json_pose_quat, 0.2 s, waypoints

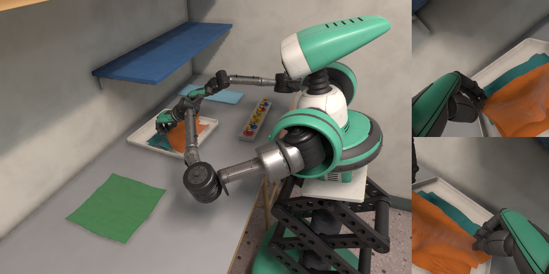R 641 -123 92, 20 11 -97, 98 5 20, 0, tips 15 39 126, 22 54 127, 4 53 128, -12 47 121, -28 49 109. L 646 69 97, 20 -11 -97, -97 8 -21, 0, tips 15 -53 119, 23 -59 126, 4 -57 125, -12 -51 122, -28 -54 109. Base. Camera -2 900 760, 41 -72 -56, -88 -46 -5
{"right": {"position": [0.641, -0.123, 0.092], "rotation": [0.034, 0.681, 0.724, 0.108], "gripper": 0.000, "thumb": [0.015, 0.039, 0.126], "index": [0.022, 0.054, 0.127], "middle": [0.004, 0.053, 0.128], "ring": [-0.012, 0.047, 0.121], "little": [-0.028, 0.049, 0.109]}, "left": {"position": [0.646, 0.069, 0.097], "rotation": [0.037, -0.669, 0.734, -0.111], "gripper": 0.000, "thumb": [0.015, -0.053, 0.119], "index": [0.023, -0.059, 0.126], "middle": [0.004, -0.057, 0.125], "ring": [-0.012, -0.051, 0.122], "little": [-0.028, -0.054, 0.109]}, "base": [0.000, 0.000, 0.000]}

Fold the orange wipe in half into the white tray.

{"right": {"position": [0.626, -0.122, 0.098], "rotation": [0.033, 0.681, 0.724, 0.107], "thumb": [0.017, 0.065, 0.117], "index": [0.020, 0.040, 0.121], "middle": [0.005, 0.042, 0.122], "ring": [-0.012, 0.048, 0.121]}, "left": {"position": [0.633, 0.070, 0.106], "rotation": [0.040, -0.668, 0.734, -0.112], "thumb": [0.022, -0.086, 0.092], "index": [0.019, -0.029, 0.109], "middle": [0.005, -0.042, 0.118], "little": [-0.028, -0.055, 0.109]}}
